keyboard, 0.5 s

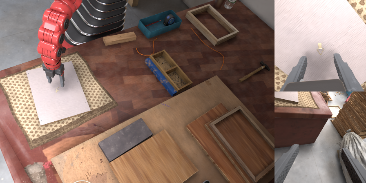R -536 843 1091, -2 55 -83, -94 -28 -16, 80. L -208 959 624, 0 100 0, -97 0 24, 50. Camera 1042, 16 83 54, 98 -19 0

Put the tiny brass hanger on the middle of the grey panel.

esc
